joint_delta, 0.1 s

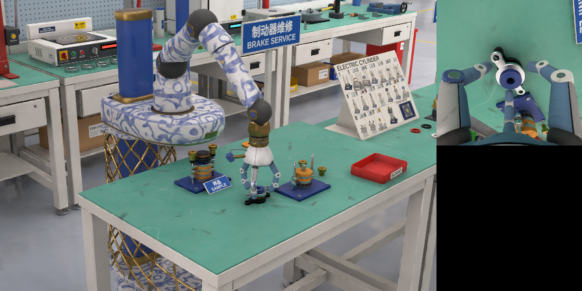R joints 22 52 19 93 -24 39 -111, 560 -71 38, 0 0 -100, -50 86 0, 68, tips 0 -42 146, 36 21 146, -37 21 146. Torso joints 579. Base. Camera 1772 -1375 848, -68 64 -35, 68 73 1

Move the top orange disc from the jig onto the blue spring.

R506478509504507519496503t500498500i501501500m499501500 B500500500
